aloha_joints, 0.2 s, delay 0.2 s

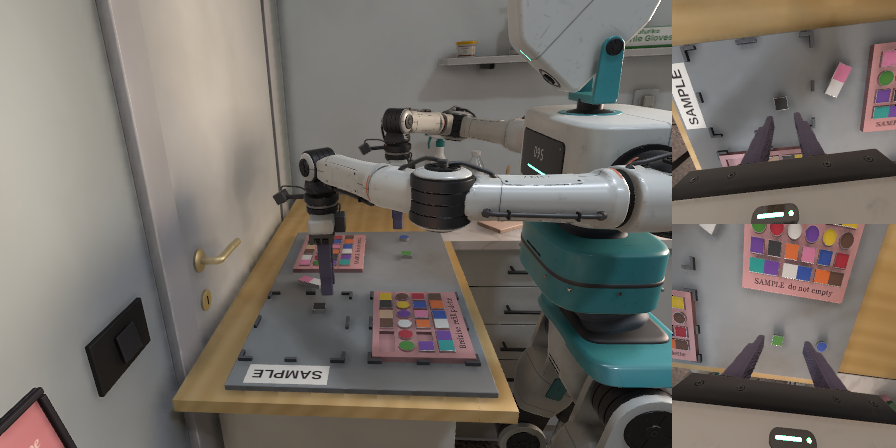R joints 90 61 -80 117 94 -99 56, 399 -270 118, 0 0 -100, 0 -100 0, 72. L joints 91 4 -91 56 -88 91 54, 557 17 75, -1 0 -100, 4 -100 0, 38. Torso joints 383. Base. Camera 446 829 509, 10 -93 -34, -99 -9 -5
[1.594, 0.065, -1.584, 0.973, -1.534, 1.582, 0.948, 0.29, 1.576, 1.070, -1.404, 2.041, 1.648, -1.724, 0.977, 0.57, 0.383, 0.000, 0.000, 0.000]

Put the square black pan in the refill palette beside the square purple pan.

[1.566, 0.012, -1.598, 0.831, -1.553, 1.549, 0.864, 0.29, 1.576, 1.070, -1.403, 2.040, 1.649, -1.724, 0.977, 0.57, 0.383, 0.000, 0.000, 0.000]
